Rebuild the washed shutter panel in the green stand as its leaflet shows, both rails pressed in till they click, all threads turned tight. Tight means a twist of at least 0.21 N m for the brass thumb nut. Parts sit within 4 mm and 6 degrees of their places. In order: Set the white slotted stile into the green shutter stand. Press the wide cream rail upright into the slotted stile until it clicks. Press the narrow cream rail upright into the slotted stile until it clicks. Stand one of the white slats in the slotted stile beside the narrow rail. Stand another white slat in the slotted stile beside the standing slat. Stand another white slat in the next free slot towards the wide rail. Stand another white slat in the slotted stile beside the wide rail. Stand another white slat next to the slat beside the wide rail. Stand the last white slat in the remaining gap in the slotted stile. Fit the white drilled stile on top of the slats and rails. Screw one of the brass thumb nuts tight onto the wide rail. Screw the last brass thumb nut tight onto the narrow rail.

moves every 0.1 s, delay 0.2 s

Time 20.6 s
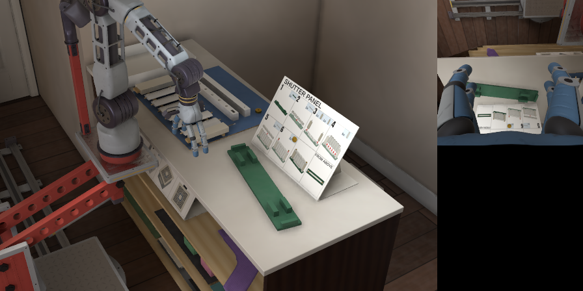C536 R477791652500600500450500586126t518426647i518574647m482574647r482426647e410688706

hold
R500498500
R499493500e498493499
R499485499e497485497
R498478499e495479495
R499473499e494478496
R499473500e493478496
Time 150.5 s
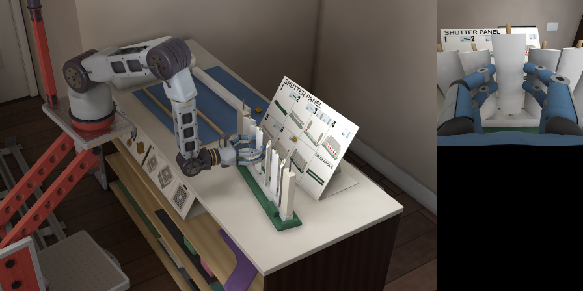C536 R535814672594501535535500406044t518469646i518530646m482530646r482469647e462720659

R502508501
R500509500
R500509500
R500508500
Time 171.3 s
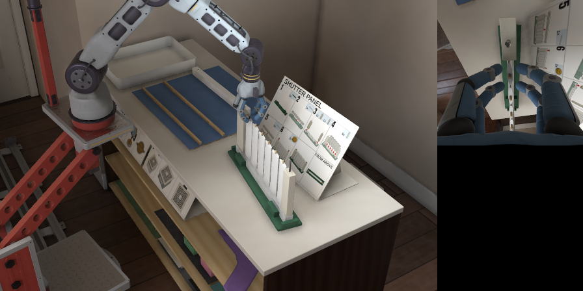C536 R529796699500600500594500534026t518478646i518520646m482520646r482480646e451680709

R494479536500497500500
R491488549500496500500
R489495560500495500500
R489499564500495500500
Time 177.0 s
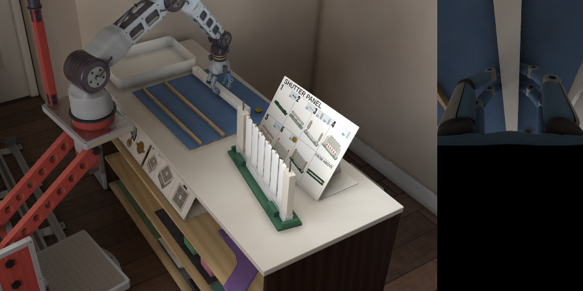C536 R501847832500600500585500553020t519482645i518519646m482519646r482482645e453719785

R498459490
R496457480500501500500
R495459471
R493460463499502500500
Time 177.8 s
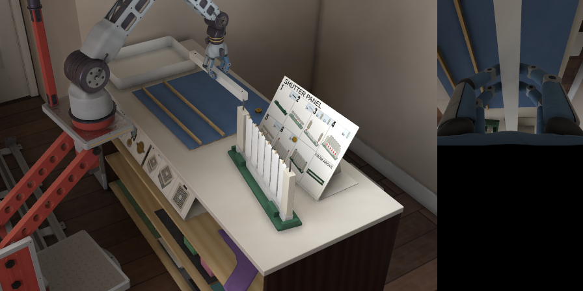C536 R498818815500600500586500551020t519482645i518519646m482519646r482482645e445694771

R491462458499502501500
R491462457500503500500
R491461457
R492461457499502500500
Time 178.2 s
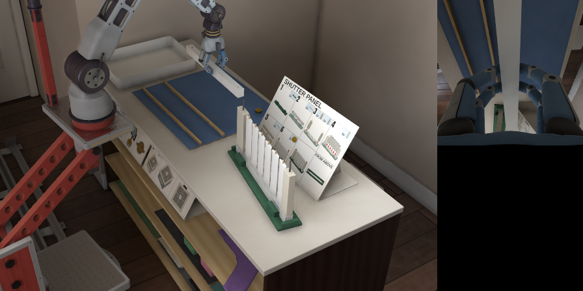C536 R494802797500600500588500548020t519482645i518519646m482519646r482482645e437680757

R492462458499502501500
R493464457499502501500
R495467456500502501500
R501475454500502500500
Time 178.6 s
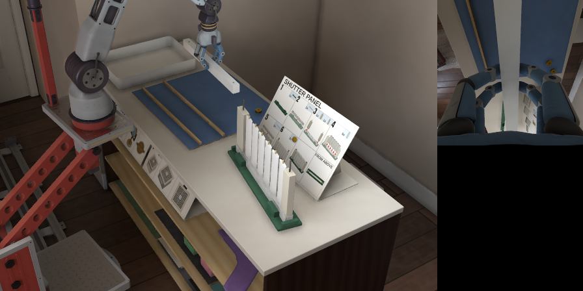C536 R491787780500600500589500545020t519482645i518519646m482519646r482482645e427669743

R507482451499502500500
R513491449499502500500
R517496447499502500500
R519499446500502500500
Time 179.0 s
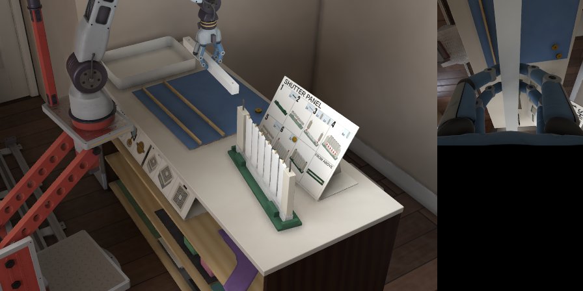C536 R492778761500600500590500543020t519482645i518519646m482519646r482482645e419663732

R520499446500502500500
R520499446500502500500
R520500446499502500500
R520500446499502500500
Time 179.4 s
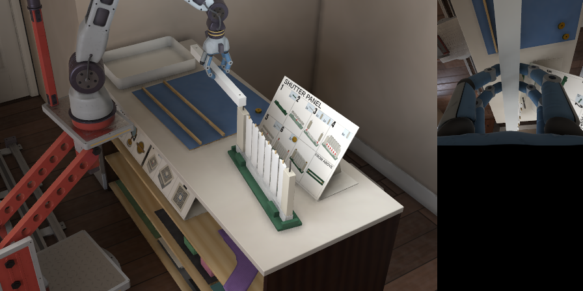C536 R499777739500600501591500540020t519482645i518519646m482519646r482482645e421663725

R519500446499502500500
R519500447
R520500448499501500500
R521501450500502500500
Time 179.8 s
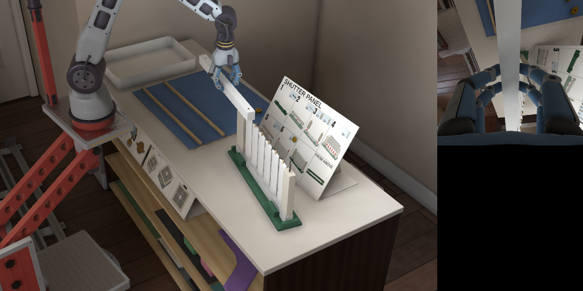C536 R507777717500600500592500538020t519482645i518519646m482519646r482482645e426665718

R520501453
R520502455
R521503456499501499500
R521503456
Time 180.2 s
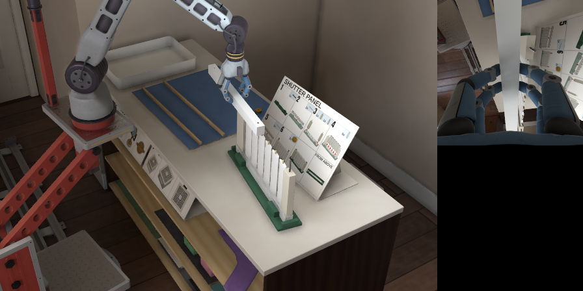C536 R515778697500600501593500536020t519482645i518519646m482519646r482482645e433668710

R520503457499501500500
R520503458500501500500
R519503460500501500500
R516502465
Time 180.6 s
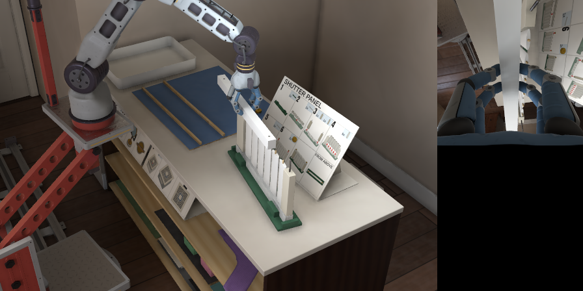C536 R524779680500600500594500535020t519482645i518519646m482519646r482482645e441674703

R513502473499501500500
R508500483
R504500492
hold
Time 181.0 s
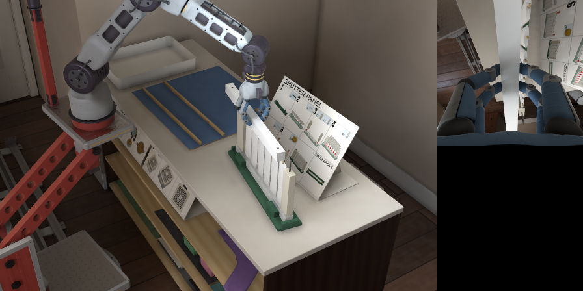C536 R530780667500600500594500534020t519482645i518519646m482519646r482482645e447680695

R501500499
hold
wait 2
R505500502
R511501504
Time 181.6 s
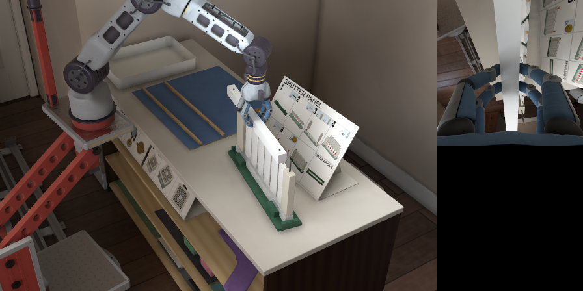C536 R530780665500600500594500534020t519482645i518519646m482519646r482482645e448681694

R518503506500500499500
R522504507
R519506506
R513509504500499500500
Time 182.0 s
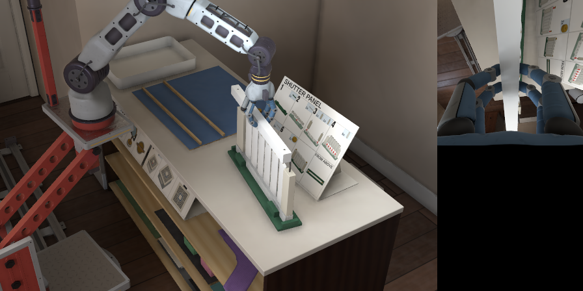C536 R535781667500600500594500534020t519482645i518519646m482519646r482482645e451683695

R506510501
R503511500
R500512500
R499515500
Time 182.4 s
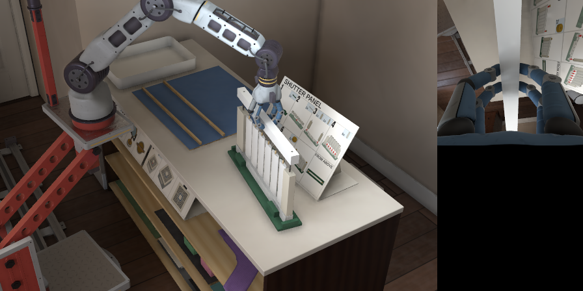C536 R540785668500600500594500534020t519482645i518519646m482519646r482482645e456687695

R500520500
R500525499
R499529499
R499531499i500453468r500545471
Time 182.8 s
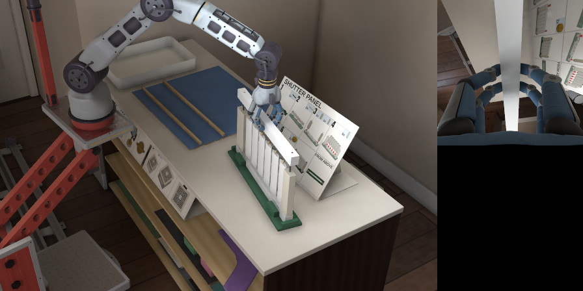C536 R540786669502600500594499534020t519482645i518519645m482519645r482482644e456688695

R500518500
R500506499
R501507499
R500504499
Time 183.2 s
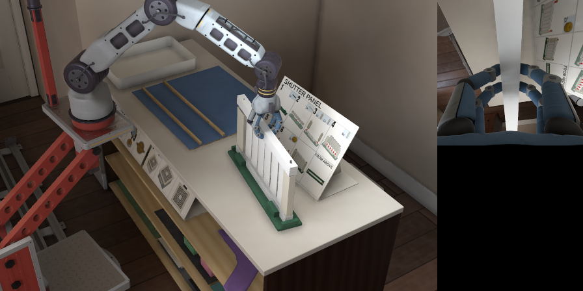C536 R540795669500600500594500534020t519482645i518518645m482518645r482482645e458691694

hold
R500501499
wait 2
Rt500518492i500473487m500474488r500526488
R500499499t500499500i500499500m500499500r500501500
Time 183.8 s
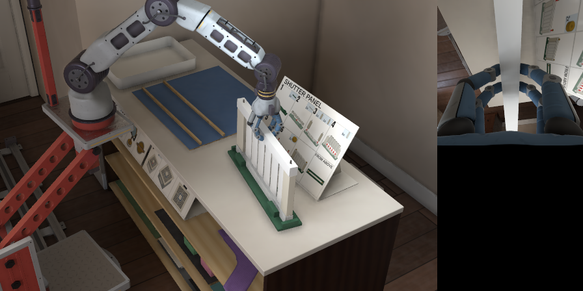C536 R540796668501600499594499534020t519482645i518518645m482518645r482482645e459691694

Ri500500501m500500501r500500501
R500499499
Rt500501500i500500499m500500499r500501500
Rt500500499i500500499m500500499r500501499
R501494500t500496500i500504499m500504499r500497499
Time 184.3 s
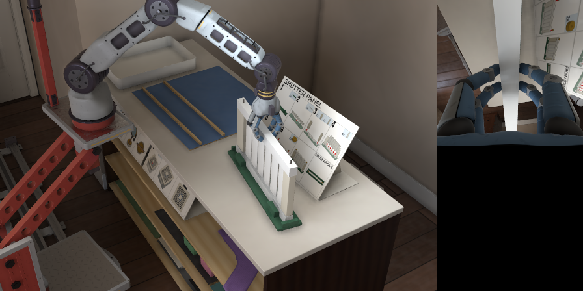C536 R540796668501600500594500534025t519479646i518521647m482521646r482479646e459691694

R500486501t500493500i500507500m500507500r500494500
R499477506500499500500t500494501i500507500r500493500
R496474514500498500500t500497501i500504501m500504501r500496501
R492473527499495501500
R488476540499492502500
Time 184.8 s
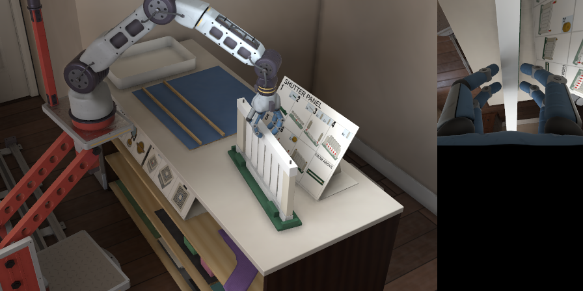C536 R540791669501600500594500535037t519473646i518526646m482526646r482474646e457689694

R486485553499489504500
R484494562499487505500
R484500568499486504500
R484500569499486503500
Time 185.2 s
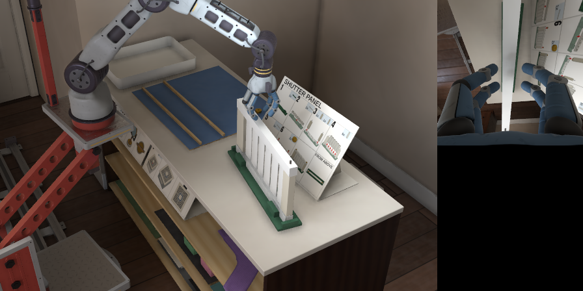C536 R536782684498600498590502544040t519472646i518528647m482528647r482472646e452682703

R485500568500486502500
R485500567500486502500
R488501566501486501500
R493506564502486501500
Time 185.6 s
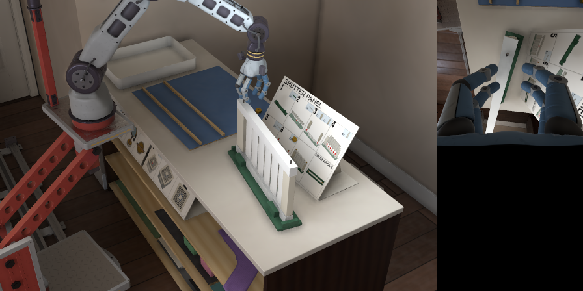C536 R529782711494600496579507561040t519472646i518528647m482528647r482472646e448678716

R499516560503486501500
R505525556503486501500
R514534552502486500500
R522537548502486499500
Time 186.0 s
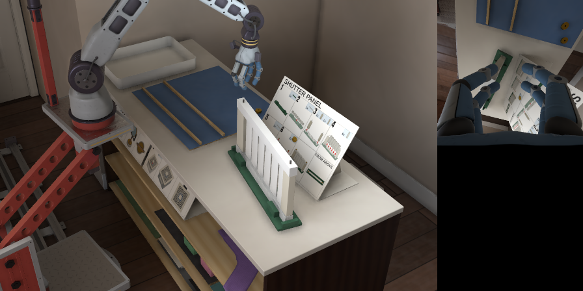C536 R526784737494600496566507575039t519472646i518528647m482528647r482472646e447678727

R529541546502486498500
R532541544503486497500
R533543543502486497500
R532542542502486497500
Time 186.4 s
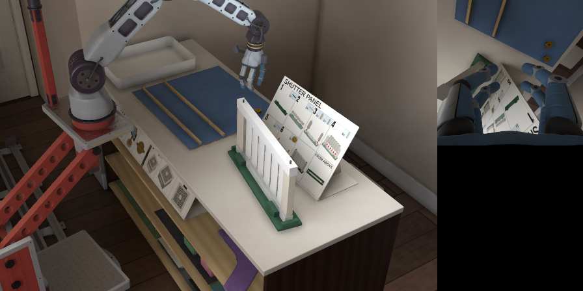C536 R534799757495600497550505587039t519472646i518528647m482528647r482472646e458689737

R530542541502487497500
R527540537502488496500
R523540530501490497500
R518538522501492498500
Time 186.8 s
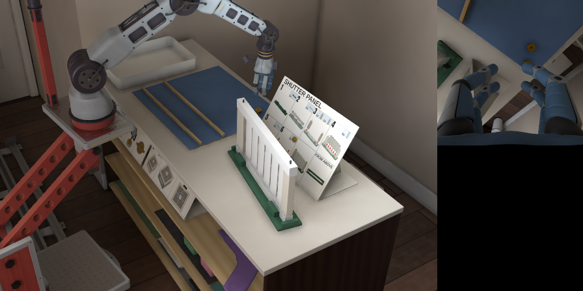C536 R547816774499600499532501595039t519472646i518528647m482528647r482472646e469707747

R512536513501495500500
R507532507500496501500
R504528503
R501521501
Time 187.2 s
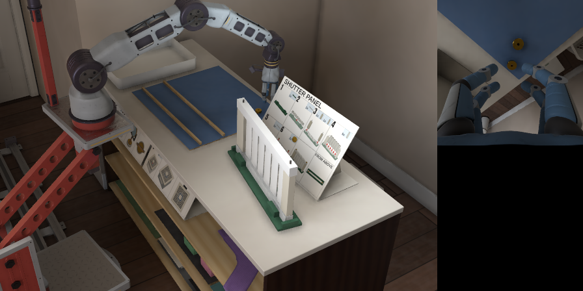C536 R554831784501600500521500598039t519472646i518528647m482528647r482472646e476724753

R500513500
R500506500
R500502500
hold
